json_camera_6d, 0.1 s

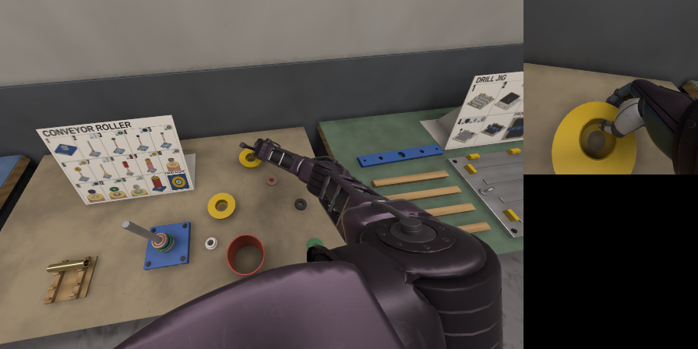R -35 -103 853, -38 36 85, 33 -80 49, 17, tips 13 23 104, 20 53 105, 7 53 104, -8 33 53, -18 33 48. Base. Camera 694, 0 -52 -85
{"arm": {"position": [-0.035, -0.103, 0.853], "rotation": [-0.862, -0.471, -0.188, 0.331, -0.804, 0.494], "gripper": 0.017, "thumb": [0.013, 0.023, 0.104], "index": [0.020, 0.053, 0.105], "middle": [0.007, 0.053, 0.104], "ring": [-0.008, 0.033, 0.053], "little": [-0.018, 0.033, 0.048]}, "base": [0.000, 0.000, 0.000]}

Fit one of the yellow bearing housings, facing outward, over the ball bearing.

{"arm": {"position": [-0.035, -0.103, 0.853], "rotation": [-0.862, -0.470, -0.189, 0.331, -0.805, 0.493], "gripper": 0.002, "thumb": [0.017, 0.056, 0.088], "index": [0.018, 0.036, 0.099], "middle": [0.005, 0.037, 0.096], "ring": [-0.008, 0.034, 0.052], "little": [-0.017, 0.033, 0.046]}, "base": [0.000, 0.000, 0.000]}
